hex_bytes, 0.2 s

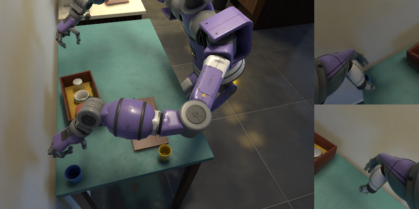R -400 668 921, 0 100 0, -93 0 -37, 51, tips 15 13 124, 24 80 125, 6 80 125, -10 40 66. L -267 700 357, -1 100 1, 95 0 32, 67, tips 15 -5 124, 24 -88 125, 7 -88 125, -10 -40 66. Base. Camera 820, 3 77 63, 100 -4 0

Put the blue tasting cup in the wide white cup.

8008008008008008007828008008008008008008008008008008008006867888767EA7F16714B6800800800800800800800800800800800800800800800
